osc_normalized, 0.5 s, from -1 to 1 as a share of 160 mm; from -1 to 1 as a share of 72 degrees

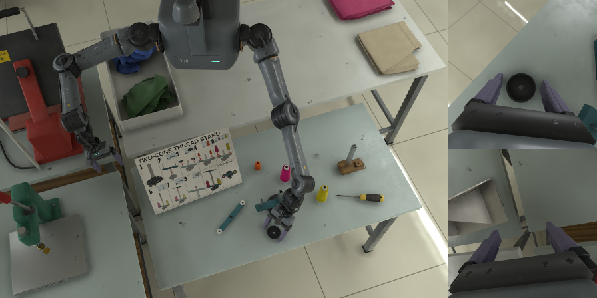R 483 -388 174, 17 28 -94, 27 -94 -23, 94. L 701 330 18, 41 -34 -85, -64 -77 0, 78. Base. Camera 1384 242 1899, -50 -7 -86, -6 100 -4

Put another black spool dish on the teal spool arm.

[0.000, 0.000, 0.000, 0.000, 0.000, 0.000, -1.00, -0.001, -0.006, -0.005, 0.000, 0.000, 0.000, -0.13, 0.000, 0.000, 0.000]
